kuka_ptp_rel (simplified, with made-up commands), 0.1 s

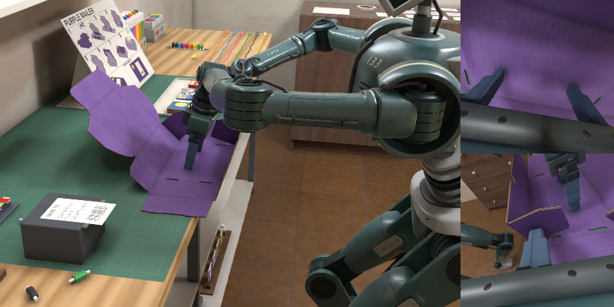R joints 83 60 -100 101 -33 47 -83, 442 -127 41, -2 87 -49, 100 2 0, 0. L joints 91 12 -97 83 -100 80 -107, 516 -1 16, 21 0 -98, -1 100 0, 98. Torso joints 291. Base. Camera 233 1296 615, 13 -90 -41, -99 -16 3

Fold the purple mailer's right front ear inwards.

R: PTP_REL {A1 -1.41, A2 -2.14, A3 0.68, A4 -0.91, A5 0.37, A6 0.20, A7 -1.16}
L: GRIP(98.1)
